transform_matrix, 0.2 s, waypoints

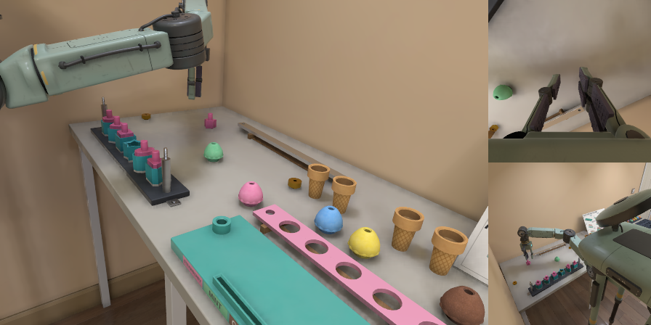R 763 259 129, -3 -1 -100, 61 79 -2, 32. Base. Camera 265 -695 370, 55 73 -41, 81 -58 6
matrix: -0.792 0.610 -0.025 0.763 0.610 0.792 -0.006 0.259 0.017 -0.020 -1.000 0.129; gripper: 0.032
base: 0.000 0.000 0.000

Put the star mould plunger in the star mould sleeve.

matrix: -0.823 0.569 -0.006 0.813 0.569 0.823 -0.002 0.260 0.004 -0.005 -1.000 0.109
base: 0.001 0.000 0.000
